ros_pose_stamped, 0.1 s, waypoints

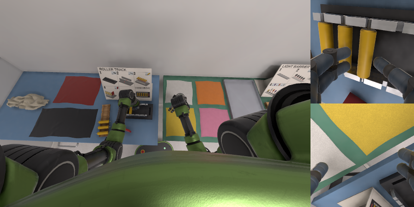R 427 -212 927, 10 10 -99, -75 67 -1, 99, tips 0 -59 145, 12 58 147, -12 57 146. L 471 138 873, 7 37 -93, -18 -91 -37, 32, tips 0 25 145, 12 -24 147, -12 -24 147. Base. Head -9 66. Camera 92 -9 1764, 40 -6 -91, -15 -99 0
right_pose: {position: {x: 0.4273, y: -0.2122, z: 0.9268}, orientation: {x: -0.408, y: 0.910, z: 0.024, w: 0.067}}
right_gripper: {position: 0.0993}
right_thumb: {thumb_x: 0.0000, thumb_y: -0.0589, thumb_z: 0.1454}
right_index: {index_x: 0.0115, index_y: 0.0575, index_z: 0.1466}
right_middle: {middle_x: -0.0115, middle_y: 0.0575, middle_z: 0.1464}
left_pose: {position: {x: 0.4713, y: 0.1381, z: 0.8735}, orientation: {x: -0.977, y: 0.096, z: -0.019, w: 0.190}}
left_gripper: {position: 0.0318}
left_thumb: {thumb_x: 0.0000, thumb_y: 0.0248, thumb_z: 0.1454}
left_index: {index_x: 0.0115, index_y: -0.0241, index_z: 0.1467}
left_middle: {middle_x: -0.0115, middle_y: -0.0242, middle_z: 0.1468}
base: {forward: 0.0000, left: 0.0000, turn_left: 0.000}
head: {pan: -0.149, tilt: 1.149}

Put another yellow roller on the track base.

right_pose: {position: {x: 0.4277, y: -0.2121, z: 0.9270}, orientation: {x: -0.411, y: 0.909, z: 0.025, w: 0.067}}
right_gripper: {position: 0.0998}
right_thumb: {thumb_x: 0.0000, thumb_y: -0.0591, thumb_z: 0.1454}
right_index: {index_x: 0.0115, index_y: 0.0579, index_z: 0.1466}
right_middle: {middle_x: -0.0115, middle_y: 0.0578, middle_z: 0.1464}
left_pose: {position: {x: 0.4658, y: 0.1595, z: 0.8899}, orientation: {x: -0.984, y: 0.012, z: -0.006, w: 0.177}}
left_thumb: {thumb_x: 0.0000, thumb_y: 0.0249, thumb_z: 0.1453}
left_index: {index_x: 0.0115, index_y: -0.0238, index_z: 0.1467}
left_middle: {middle_x: -0.0115, middle_y: -0.0239, middle_z: 0.1467}
base: {forward: 0.0002, left: -0.0006, turn_left: 0.001}
head: {pan: -0.141, tilt: 1.146}
